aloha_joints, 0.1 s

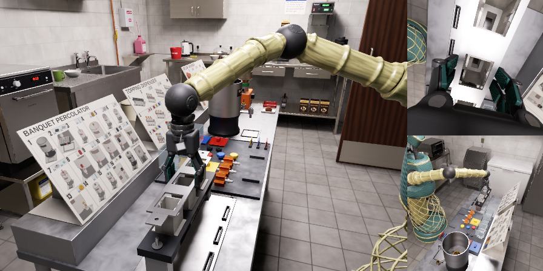R joints 111 3 60 70 -58 -73 -29, 840 159 197, -1 1 -100, 100 -8 -1, 76. Torso joints 615. Base. Camera 642 829 614, 19 -91 -38, -98 -21 0
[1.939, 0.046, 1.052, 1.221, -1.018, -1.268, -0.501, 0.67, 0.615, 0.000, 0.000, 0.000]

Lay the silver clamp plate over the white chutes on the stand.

[1.958, 0.049, 1.036, 1.258, -1.046, -1.230, -0.471, 0.57, 0.615, 0.000, 0.000, 0.000]
